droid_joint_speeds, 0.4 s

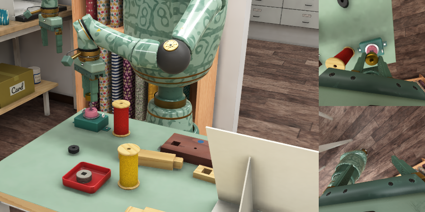R joints -23 108 -5 132 -119 63 -147, 295 -383 940, 0 0 -100, 0 -100 0, 110. L joints 60 24 -74 107 101 -123 116, 396 72 906, 0 0 -100, -2 -100 0, 34. Torso joints 372. Base. Camera 1044 1181 1432, -59 -70 -40, -77 63 3

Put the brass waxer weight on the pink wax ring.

[0.00, 0.00, 0.00, 0.00, 0.00, 0.00, 0.00, 0.00, -0.11, -0.03, 0.00, -0.09, -0.18, 0.09, -0.12, 0.72, 0.000, 0.000, 0.000, 0.000]
